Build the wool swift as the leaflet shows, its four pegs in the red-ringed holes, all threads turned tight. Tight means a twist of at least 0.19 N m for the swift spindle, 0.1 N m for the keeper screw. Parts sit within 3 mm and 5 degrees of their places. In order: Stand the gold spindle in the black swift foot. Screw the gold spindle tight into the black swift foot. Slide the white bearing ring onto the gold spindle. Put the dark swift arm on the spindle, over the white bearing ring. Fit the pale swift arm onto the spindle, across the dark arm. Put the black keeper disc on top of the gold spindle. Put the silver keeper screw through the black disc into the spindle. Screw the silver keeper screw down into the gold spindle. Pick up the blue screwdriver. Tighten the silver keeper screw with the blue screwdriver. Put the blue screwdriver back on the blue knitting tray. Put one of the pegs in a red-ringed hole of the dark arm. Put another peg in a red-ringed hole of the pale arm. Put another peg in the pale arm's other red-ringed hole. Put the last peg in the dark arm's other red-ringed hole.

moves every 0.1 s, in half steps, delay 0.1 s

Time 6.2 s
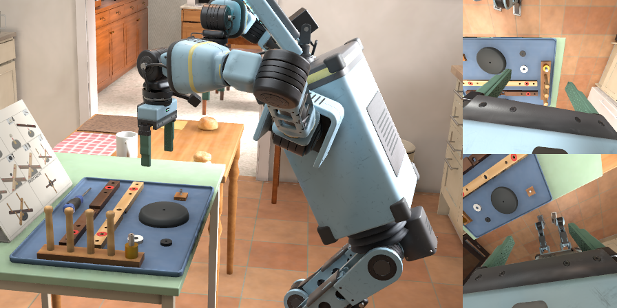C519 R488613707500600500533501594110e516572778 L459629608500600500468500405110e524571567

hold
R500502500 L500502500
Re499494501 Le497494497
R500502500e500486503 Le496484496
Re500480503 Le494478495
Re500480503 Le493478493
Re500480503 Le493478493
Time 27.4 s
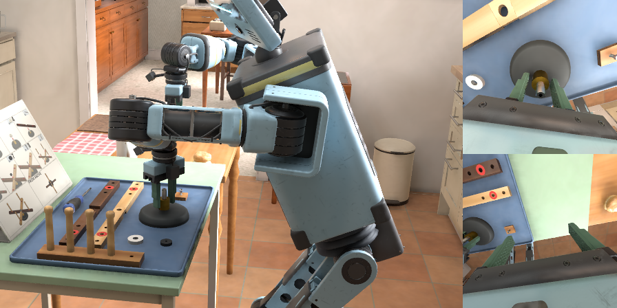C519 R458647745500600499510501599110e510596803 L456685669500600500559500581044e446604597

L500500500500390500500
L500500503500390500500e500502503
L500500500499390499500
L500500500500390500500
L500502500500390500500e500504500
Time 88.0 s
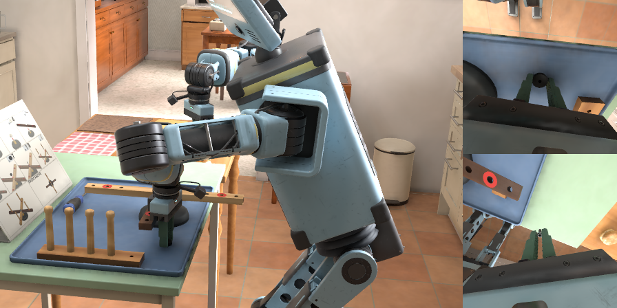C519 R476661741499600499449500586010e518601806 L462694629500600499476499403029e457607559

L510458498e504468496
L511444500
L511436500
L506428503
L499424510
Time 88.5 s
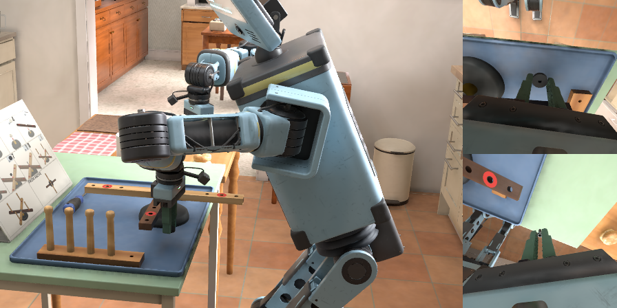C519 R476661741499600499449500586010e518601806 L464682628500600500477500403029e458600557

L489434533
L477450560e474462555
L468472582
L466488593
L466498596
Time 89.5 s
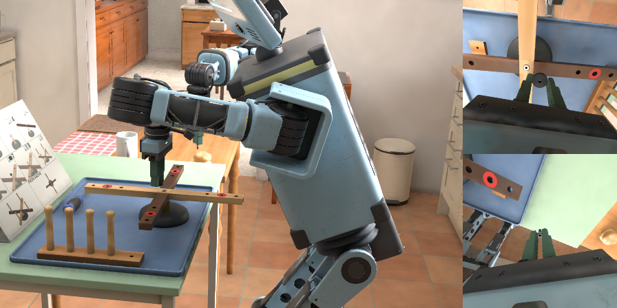C519 R476661741499600500449500586010e518601806 L451667665501600499477500403029e448592592

L495516512
L499514504
hold
hold
hold
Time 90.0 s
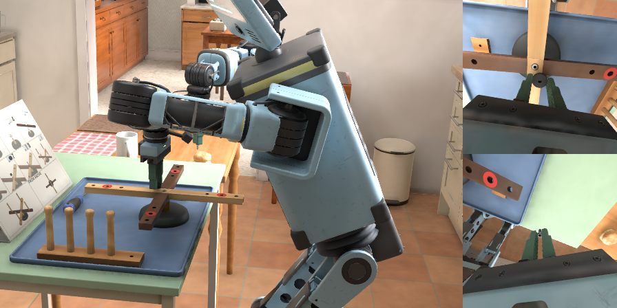C519 R476661741499600499449500586010e518601806 L451670667500600500476500403029e447593593

L512500505
L523502510
L526504513
L520508510
L512510505
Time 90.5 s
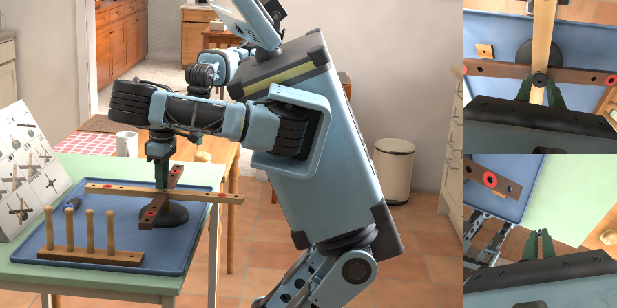C519 R476661741499600499449500586010e518601806 L455671670500600500476500403029e447593596

L504510501
L500508500
L500508500
L500506500
L500502500500500500513
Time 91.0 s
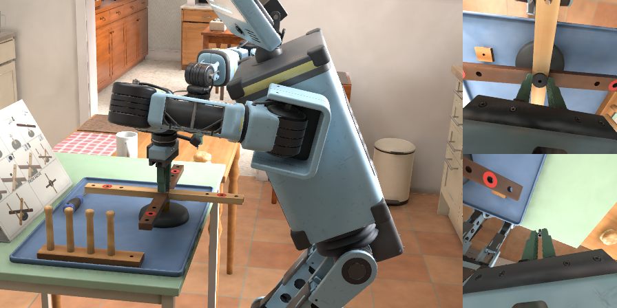C519 R476661741499600499449500586010e518601806 L456673670500600500476500403029e447595597

hold
hold
hold
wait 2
L500478497499504501500
R498500496 L497458492500510503500
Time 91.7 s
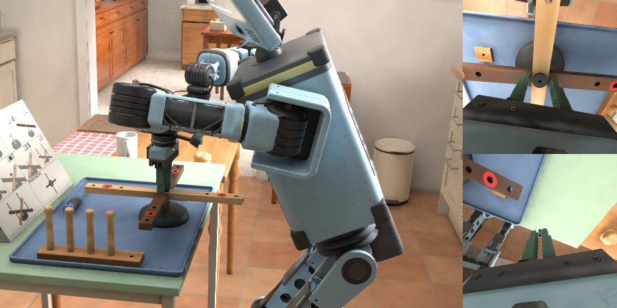C519 R476661741499600499449500586010e518601806 L456673670500600500476500403042e447594597

R493500478 L492450476502534504500
R487500452 L488454459505560507500e513470447
R478498426 L485466448506574508500
R473498408 L485480445506578508500
R473500399 L486488447506580508500
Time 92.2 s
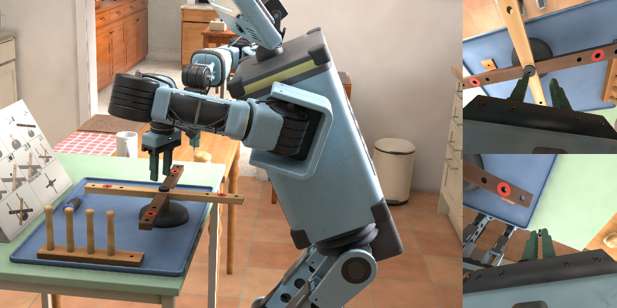C519 R473661732499600500449500586010e506598801 L453662662495600504440500420042e449588585

R472500398e396482418 L485486448507582507500
R472500398e407482412 L488486448509582505500e528510417
R472498398e415490409 L489486447510582504500e538512421
R472498398e425494404 L488486448510582501500e538518426
R472500398e435496402 L491488448511580500500e538522435
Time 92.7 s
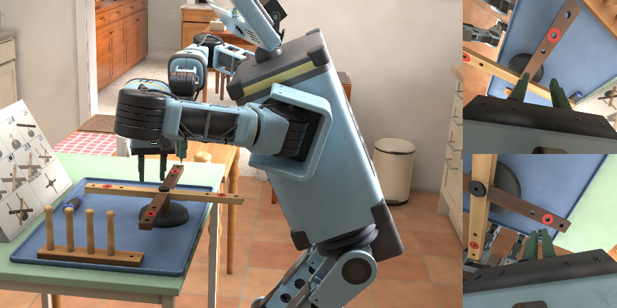C519 R464661701499600500449500586010e474594773 L449658646498599517400500492042e458593559

R472500401e446498405 L491486448510580498500e534518445
R473500405e455500407 L491488448508580497500e531516458
R477500416 L492488447508580497500
R480500430 L492486444508580494500
R487508452 L492486444507580493500
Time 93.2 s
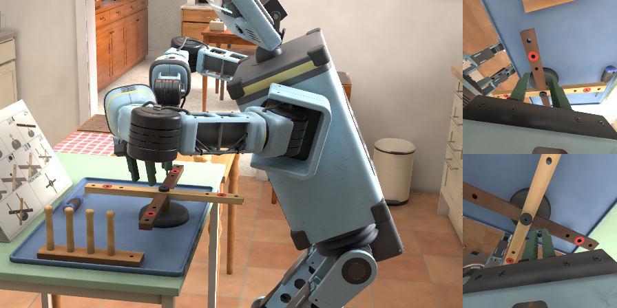C519 R456661675500600500449500586010e462594750 L447654631517596521422500562042e466598547

R490516472 L492488447507576493500
R494516486 L495490458504560493500e501498499
R498514496 L496492469501542496500e500496500
R500508500 L498496485501524499500e499498501
Le499500501
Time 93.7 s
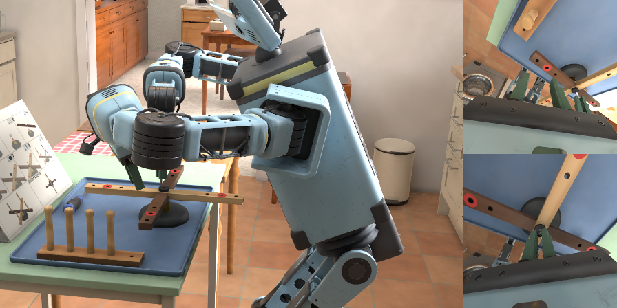C519 R454664669499600499449500586010e461597745 L445651619532594512466500594042e466599546

L500500500
hold
hold
hold
R507506504
R513510507
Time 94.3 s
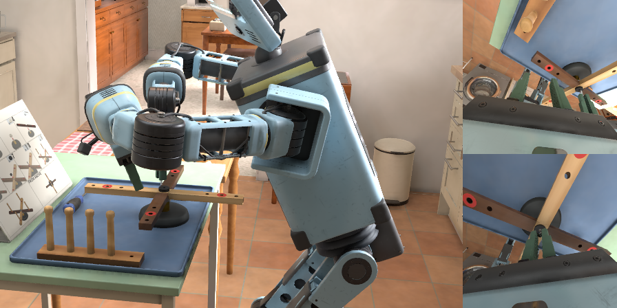C519 R454664669499600499449500586010e461597746 L445651619532594512467500595042e466599546

R510506504
R504502501
R500502500
R500506500
R500508500
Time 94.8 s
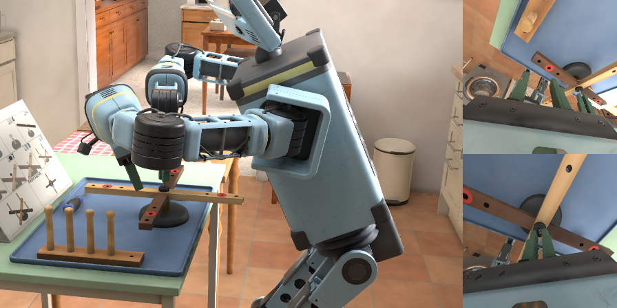C519 R456666670499600499449500586010e461598746 L445651619532594512467500595042e466599546

R500506500
R500504500
hold
hold
hold
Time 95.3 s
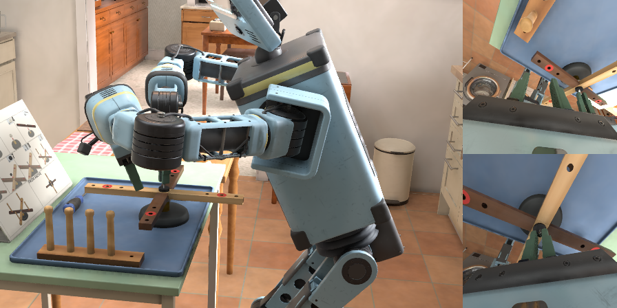C519 R456667670499600499449500586010e461598746 L445651619532594512467500595042e466599546

R500504500
R500506500
R500508500
R500508500
R500506500
hold
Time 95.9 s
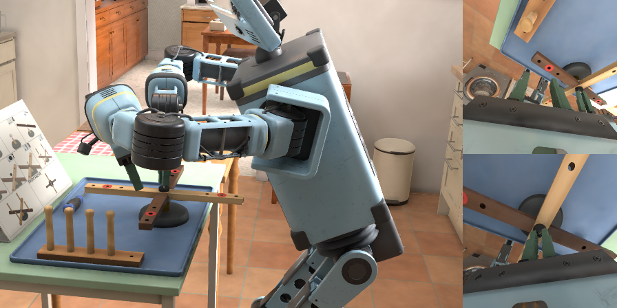C519 R456669670499600499449500586010e461599746 L445651619532594512467500595042e466599546

hold
hold
R500504500
R500506500
R500506500
R500506500500504500500
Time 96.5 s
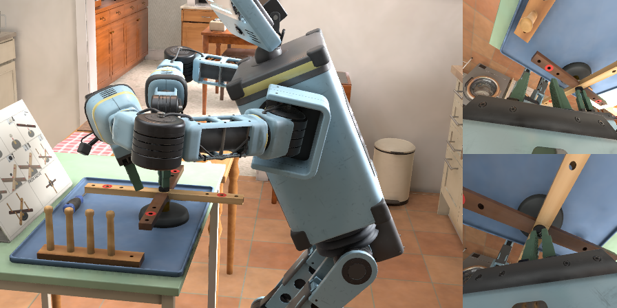C519 R456670670499600499449500586010e461600746 L445651619532594512467500595042e466599546

R500504500501522499500e500494497
R499502501501546499500
R499502501500574500500
R499502501500594500500
R499502501500604500500
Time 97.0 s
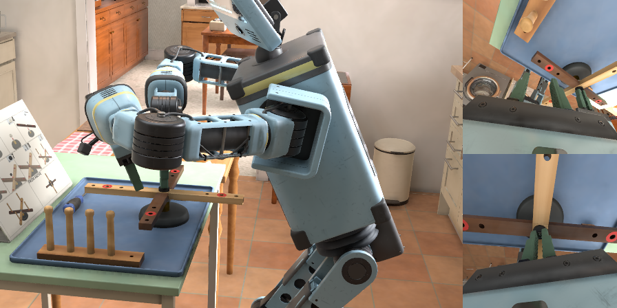C519 R456670670500600500499500600010e461599746 L445651619532594512467500595042e466599546

R499502501500606500500e500496500
R499502501500606500500
R499502501500606500500
R499502501500606500500e500496500
R499502501500604500500
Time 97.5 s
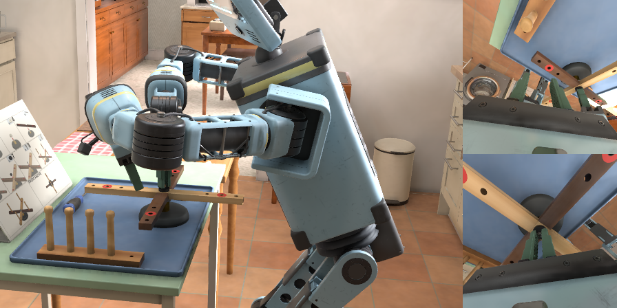C519 R456670670500600499577501563010e461599746 L445651619532594512467500595042e466599546

R499502501500604500500
R499502501500606500500e501492499
R500502500500606500500
R500502500500606500500
R500502500500606500500
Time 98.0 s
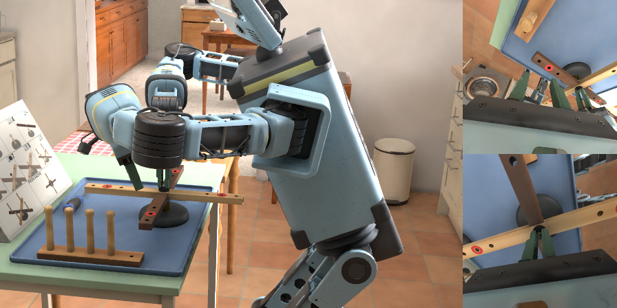C519 R456670670499600499595500469010e461597745 L445651619532594512467500595042e466598546

R500502500500604500500
R500502500500604500500e500492497
R500502500500606500500
R500502500500606500500
R500502500499604499500
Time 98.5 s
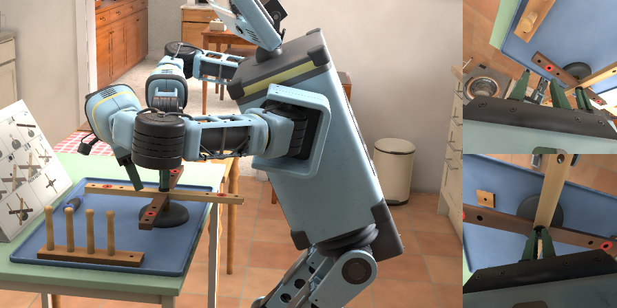C519 R456670670499600500526500403010e461597745 L445651619532594512467500595042e466599546

R500502500499604499500e500496500
R500502500500604500500
R500502500501606499500
R500502500501602499500e500494497
R500502500500582500500
